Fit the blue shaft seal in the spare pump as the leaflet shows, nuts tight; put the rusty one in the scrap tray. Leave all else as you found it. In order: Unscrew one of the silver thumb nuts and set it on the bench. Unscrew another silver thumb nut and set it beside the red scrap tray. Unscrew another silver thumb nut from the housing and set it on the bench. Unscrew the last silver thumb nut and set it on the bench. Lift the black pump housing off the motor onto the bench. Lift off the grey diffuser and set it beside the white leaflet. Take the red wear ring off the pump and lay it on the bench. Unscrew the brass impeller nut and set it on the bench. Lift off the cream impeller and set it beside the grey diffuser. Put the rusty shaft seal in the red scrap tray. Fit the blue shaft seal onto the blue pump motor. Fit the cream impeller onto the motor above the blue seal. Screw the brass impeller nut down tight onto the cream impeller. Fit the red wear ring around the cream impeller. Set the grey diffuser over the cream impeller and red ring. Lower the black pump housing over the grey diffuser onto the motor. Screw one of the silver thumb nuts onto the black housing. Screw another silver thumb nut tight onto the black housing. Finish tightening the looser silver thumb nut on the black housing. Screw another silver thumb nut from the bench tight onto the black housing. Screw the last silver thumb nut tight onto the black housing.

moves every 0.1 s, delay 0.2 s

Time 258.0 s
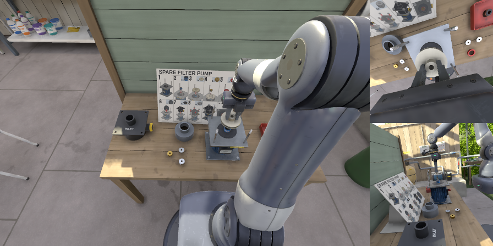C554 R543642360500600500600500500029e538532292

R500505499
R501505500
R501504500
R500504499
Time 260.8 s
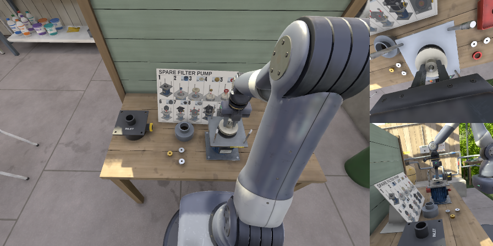C554 R543654360500600500600500500031e539535300

R501499499
hold
hold
R500494500
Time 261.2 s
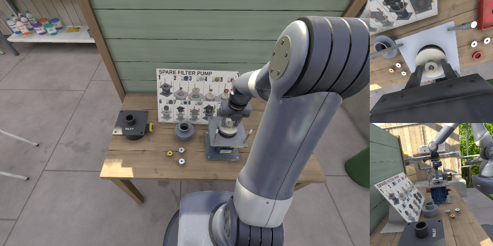C554 R543655360500600500600500500050e539535300

R500484499
R500474499500500500494
R499467500500499500500
R491469498500495500500
R479481495500491500500
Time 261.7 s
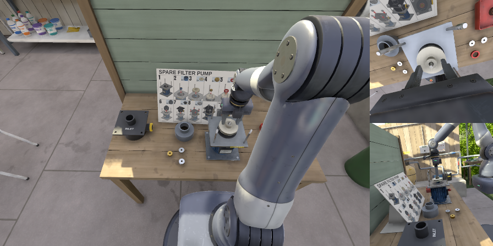C554 R543648360500600500600500500048e538534296

R466496493500487500500
R456509491500482500500
R450518490500477500506
R450524490500474500500
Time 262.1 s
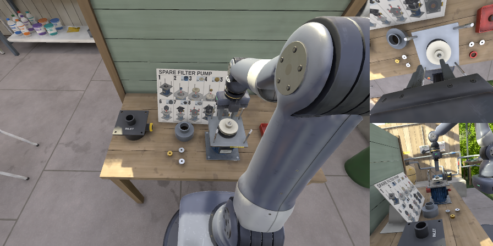C554 R534640358500600500599500513044e535531289

R452527490500472501495
R453529490500472501500
R454531490500471501500
R456532491500471501500
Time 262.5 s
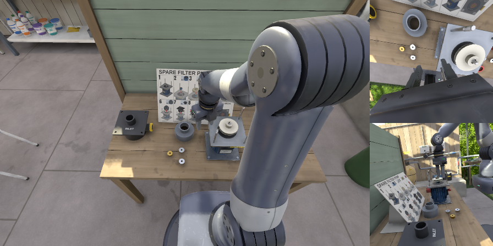C554 R512650353500600500587499549050e527533293

R457534492500472500500
R458536492500473500500
R461538492500476501500
R465541493500478501500
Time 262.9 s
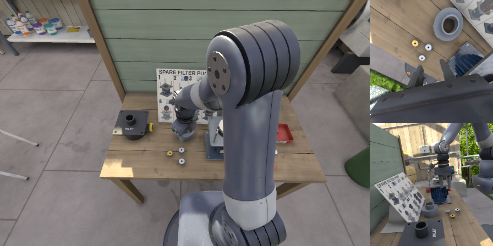C554 R492664349501600500558499582044e515539302

R474539495500482501500
R486533497500489501500
R495522498500494501500
R499509500
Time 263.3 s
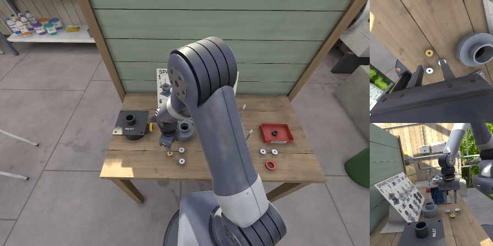C554 R477682346501600500527500596044e501550311

hold
hold
R501499499
hold
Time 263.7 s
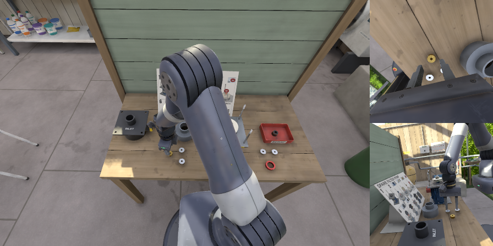C554 R475688346500600500522500598044e498554314

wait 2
R501512500
R501525500
R501528500
R501523499
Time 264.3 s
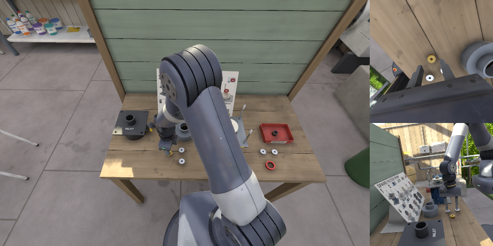C554 R475690346500600500522500597044e497555316

R501515499
R501508500
R501504500
hold
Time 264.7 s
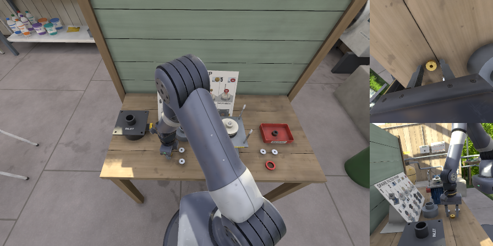C554 R475700345500600500522500597044e494563321

hold
hold
R501498499500500500492
R501498499500500500460
R501499499501500500460
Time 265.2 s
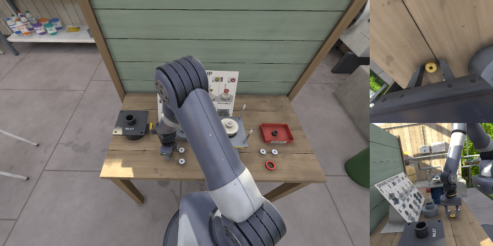C554 R475702346500600500522500597044e493564321

R501500499501500500467
R500499499500500500500
hold
hold
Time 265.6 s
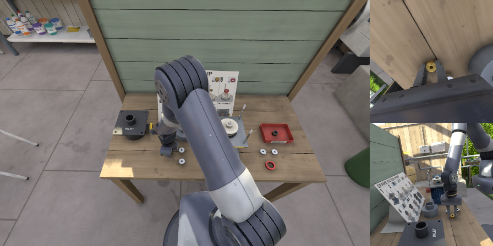C554 R475701346500600501522499597024e493563321

R501498500
R501489500500499500500
R502478500500497500500
R507464500500492500500
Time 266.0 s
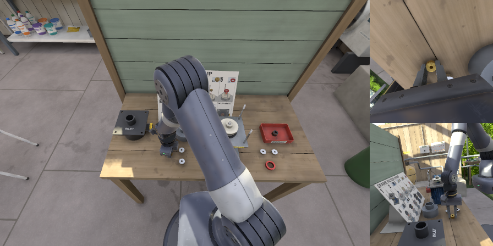C554 R475701345500600500522500598023e493563321

R513452501500486500500
R521447503500481500500
R528448504500477500500
R534451505500475500500
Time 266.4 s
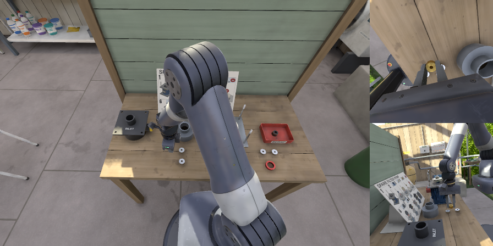C554 R479683346500600501506499600023e500552314

R537454506500474500500
R540456507499473500500
R542459508499472500500
R545460509500471500500
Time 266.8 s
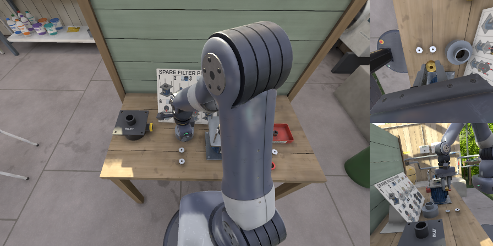C554 R494662349500600501468499595023e515539302

R547463509501471500500
R548466509501473499500
R550467510500473499500
R552472511500475500500
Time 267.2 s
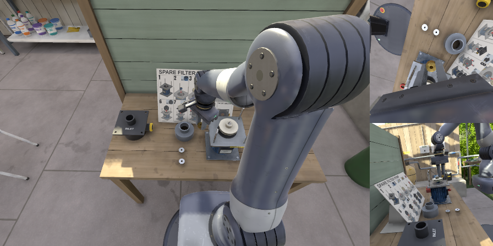C554 R514645353499600500432499573023e528532291

R551479511500478500500
R545491509500483499500
R535504507500488499500
R520519504500492499500
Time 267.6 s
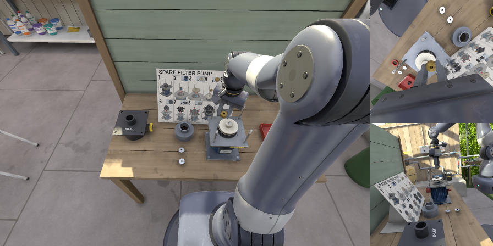C554 R536634358499600500410499545023e535530286

R507528501
R501524500501499500500
R500514500
R500506499
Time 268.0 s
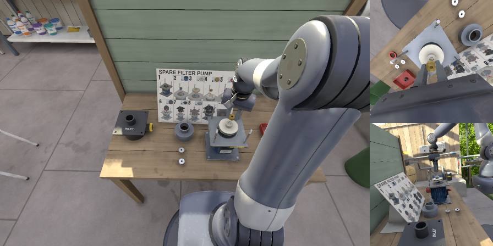C554 R543643360500600500407501536023e538532292

R500502499500500500500
hold
hold
hold
hold
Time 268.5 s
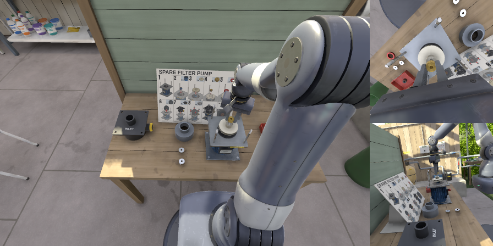C554 R543645360500600500406500535023e538533294

hold
R500500500
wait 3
R500500500
R500502500
R500503500
R501504499
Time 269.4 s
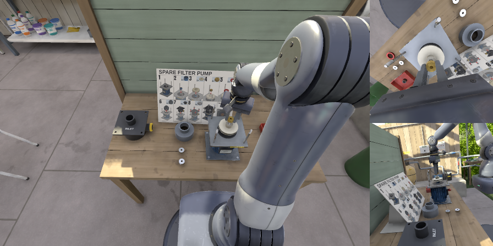C554 R543646360500600500406500535023e538533294

R501504499
hold
R500501499
hold
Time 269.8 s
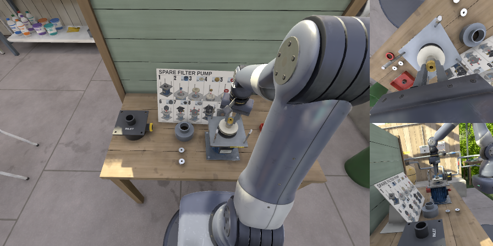C554 R543648360500600500406500535023e538533296

hold
hold
R500500500500505500500
R500500500500513500500
R500501500500524500500
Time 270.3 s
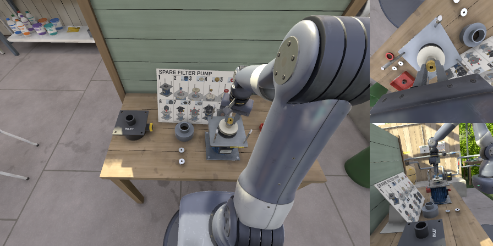C554 R543648360500600500406500535023e538533296

R500501499500536500500
R500501499500543500500
R500501500500545500500
R500502500500546500500
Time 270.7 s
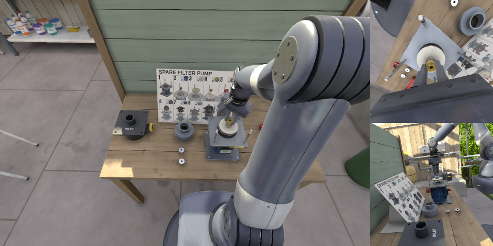C554 R543648360500600500425500566023e538534296

R499502500500546501500
R499501500500545501500
R499501501500546500500
R499502501500546500500
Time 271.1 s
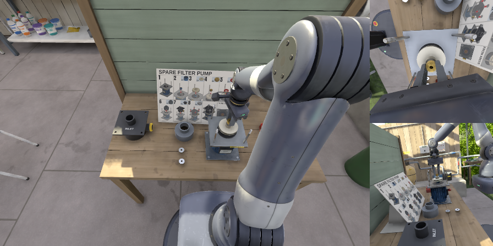C554 R543649360501600500484500599023e538534297

R499501501500546500500
R499501501500545500500
R500501501500545500500
R500501501500545500500
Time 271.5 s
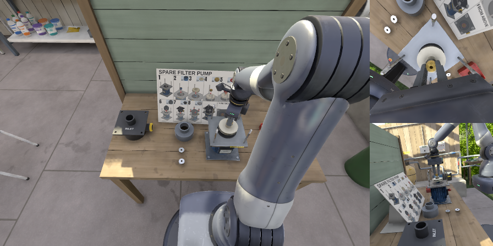C554 R543649360500600500551500586023e538534297

R500501501500546500500
R500501501500545500500
R500501501500545500500
R500501501500546500500
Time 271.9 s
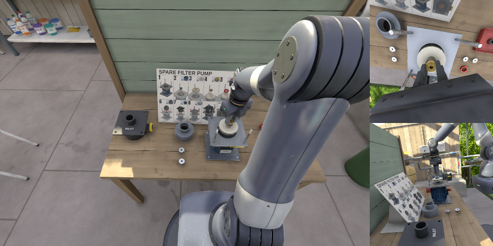C554 R543649360500600500594500534023e538534297

R500502501500545500500
R500501501499545500500
R501501501499546500500
R501501501500545500500
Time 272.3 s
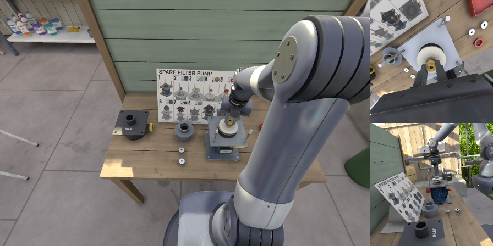C554 R543649360500600501594500466023e538534297

R501501501500545499500
R501502501500545499500
R501501501500546499500
R501501501500545500500
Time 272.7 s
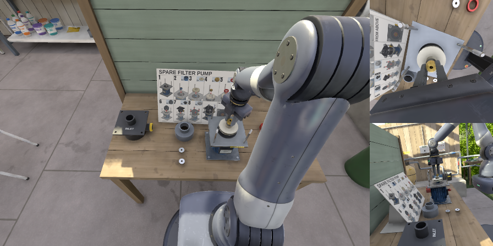C554 R543649360500600500551500414023e538534297

R501501500499546500500
R501501500499546499500
R501501500499545499500
R501501500499545500500
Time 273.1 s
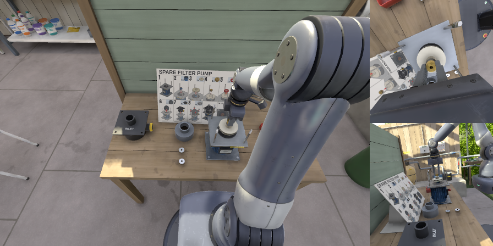C554 R543649360500600500484500401023e538534297

R501502500500545500500
R501502500499546500500
R501502500499541500500
R500501500500532500500
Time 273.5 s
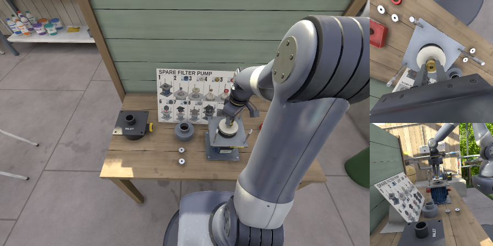C554 R543649360500600501425500434023e538534297

R500501500500521500500
R500501500499509500500
hold
R500501500500500500500
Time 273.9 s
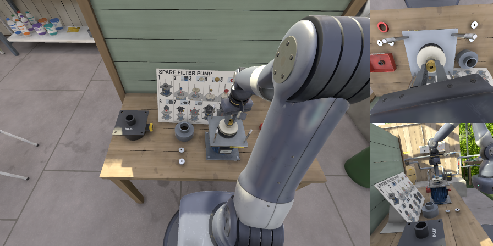C554 R543649360500600500402500478023e538534297

hold
hold
R500500500500500500500
hold
hold
hold
R500500500500500500500
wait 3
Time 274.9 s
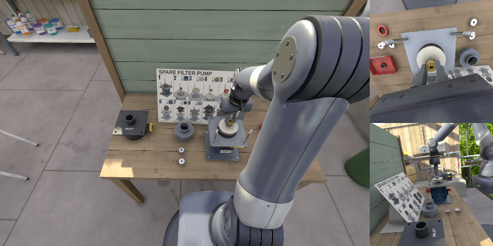C554 R543649360500600500402500481023e538534297

R500500500500489500511
R500501500500476500500
R500501499500461500500
R501500499500448500500
R501500499500442500500
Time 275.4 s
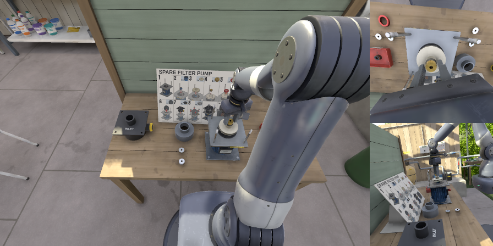C554 R543650360500600500409500458034e538534297

R500500500500441501500
R500500499500442501500
R501499499500441501500
R501499499500441500500
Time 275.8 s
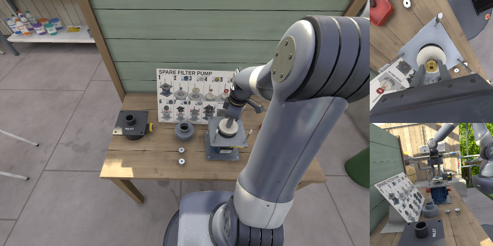C554 R543650360500600500474500404034e538534297

R500500500501441500500
R500500500500441501500
R500500499500441501500
R500500499500441501500
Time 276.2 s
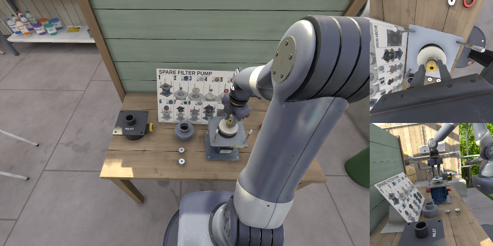C554 R543650360500600500559500419034e538534297

R500499499500442500500
R501499500501442500500
R501500500500441501500
R501500499500442500500
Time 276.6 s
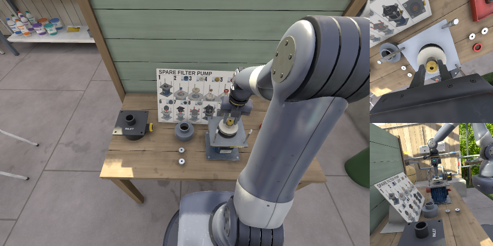C554 R543650360500600500600500496034e538534297

R500500499500442500500
R500499499500442501500
R500499500500441501500
R500500500501442500500
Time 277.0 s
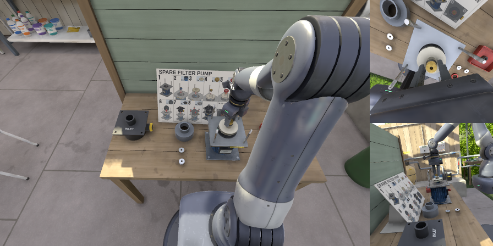C554 R543650360500600500566500575034e538534297

R500500499501442500500
R501499499500441501500
R501499500500441501500
R500500500500442500500
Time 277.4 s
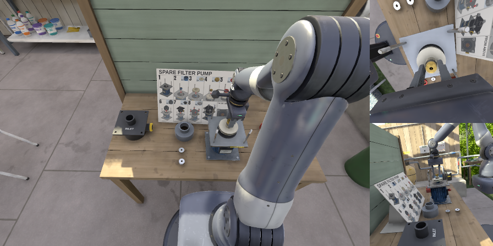C554 R543650360500600500483500599034e538534297

R500500499500443500500
R500500499500456501500
R501500499500472501466
R501499499500496500500
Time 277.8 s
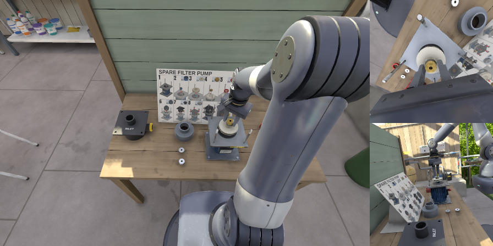C554 R543650360500600499415501552034e538534297

R500499499500517500500
R500499500500537500500
R500500500500552499500
R500500500500558499500
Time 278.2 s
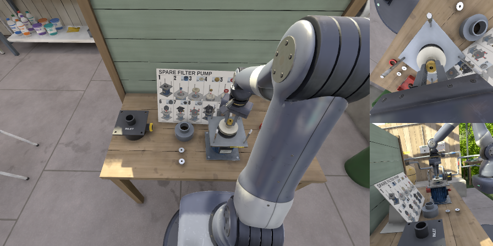C554 R543650360500600499417500556024e538534297

R500500500500559499500
R500500500500559499500
R500500500500559499500
R500500500499559499500
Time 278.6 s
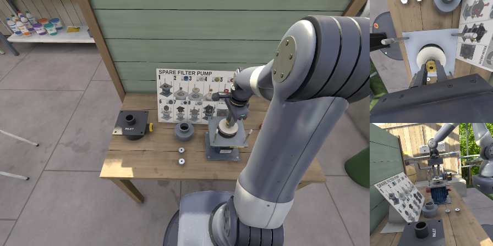C554 R543650360500600500489500599023e538534297

R500500500499559499500
R500500500499559499500
R500500500500559499500
R500500500500560499500
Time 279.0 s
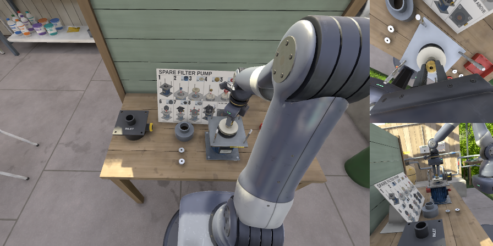C554 R543650360500600500570500571023e538534297

R500500501500559500500
R500500501500558499500
R500500501499559499500
R500500501500558499500
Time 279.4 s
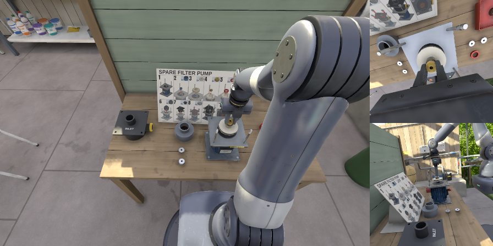C554 R543650360500600500599500489023e538534297

R500500500500559499500
R500500500500559499500
R500500500500559499500
R500500500499558499500
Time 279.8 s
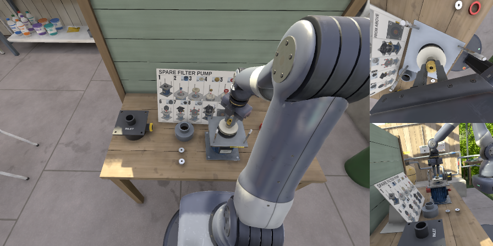C554 R543650360500600500554500416023e538534297

R500500500499559499500
R500500500499559499500
R500500500499558499500
R500500500499558499500
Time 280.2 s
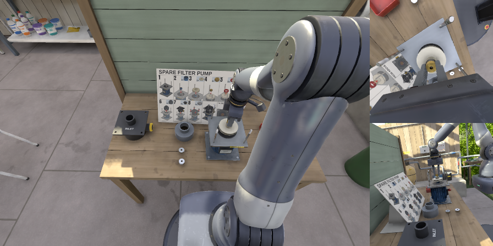C554 R543650360500600500468500405023e538534297

R500500500500555500500
R500500500500544500500
R500500500499529500500
R500500500500515500500
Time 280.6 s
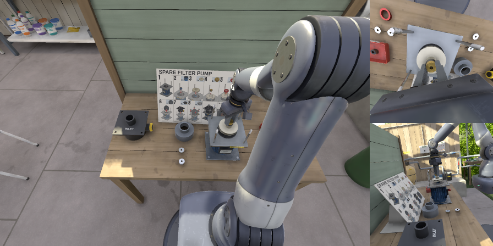C554 R543650360500600500408500461023e538534297

hold
hold
R500499500500490500511
R500499500500477500500
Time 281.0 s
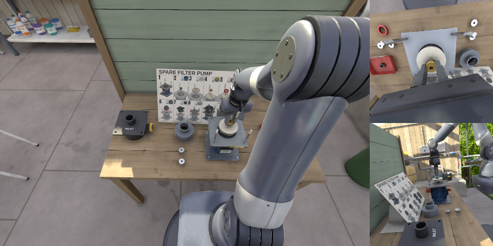C554 R543650360500600500402500480023e538534298

R500499500500461500500
R500500499500448500500
R501500499500443501500
R501500499500442501500
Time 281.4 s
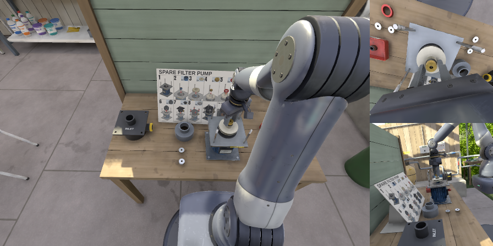C554 R543650360500600500420500440034e538534297

R501499499500442501500
R500499499500441501500
R500499500501441501500
R500500500501442500500
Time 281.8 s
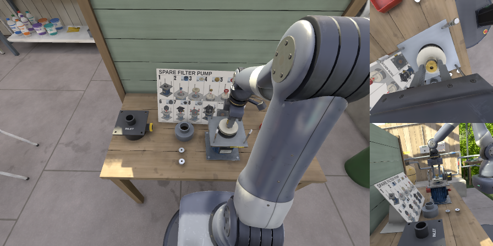C554 R543650360500600499497499400034e538534298

R500500499500441500500
R500500499500442501500
R501499499500442501500
R501499499500441500500
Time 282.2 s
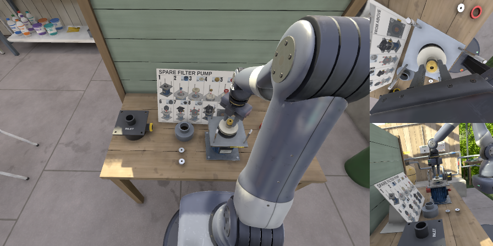C554 R543650360500600500575500434034e538534297

R500499500500441500500
R500500500500441501500
R501500499500442501500
R501499499501442501500
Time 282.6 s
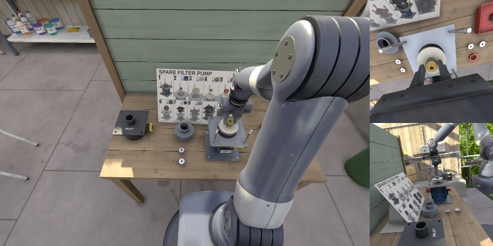C554 R543650360500600500598500519034e538534297

R500499499501441501500
R500500500500442500500
R500500500500442500500
R500499499500442500500
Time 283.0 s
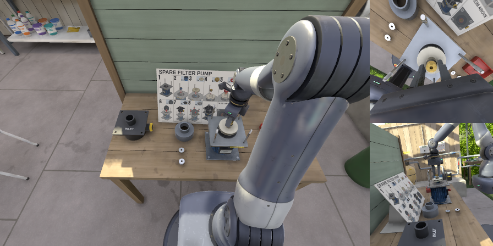C554 R543650360500600500547500588034e538534297

R501499499501442501500
R501500499500442501500
R501500500500442500500
R500499500501444500500
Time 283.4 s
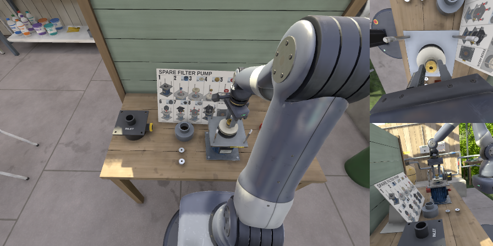C554 R543650360500600500461500592034e538534297

R500499499500456501500
R500500499500473501466
R500500500500495500500
R500499499500517500500
